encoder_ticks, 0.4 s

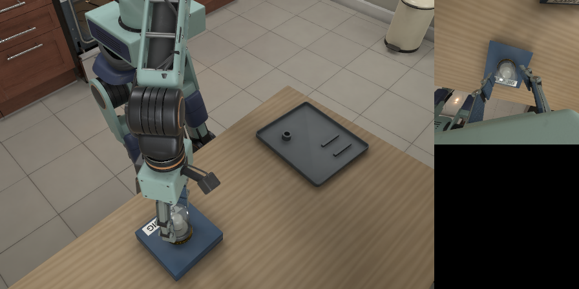R joints 15 50 -30 80 27 57 100, 519 -324 96, 0 0 -100, 50 -87 0, 66. Torso joints 419. Base. Camera 842 -527 729, -47 46 -75, 71 71 -1
2220,2616,1712,2961,2352,2692,3180,66,419,0,0,2048

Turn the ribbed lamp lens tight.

2296,2591,1838,2961,2240,2667,2687,66,419,0,0,2048
